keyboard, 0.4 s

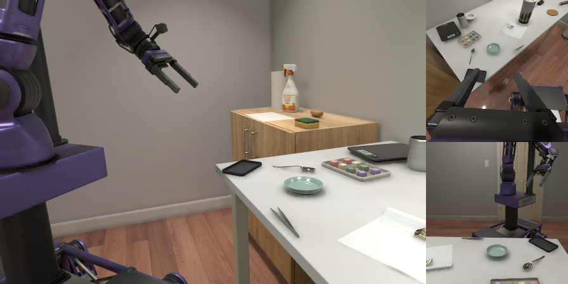R -82 39 880, 67 66 -34, -51 8 -86, 80. Camera 1063, -1 23 97, 100 6 0

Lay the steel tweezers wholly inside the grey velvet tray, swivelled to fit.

> d12 f8 s14 k1 e3
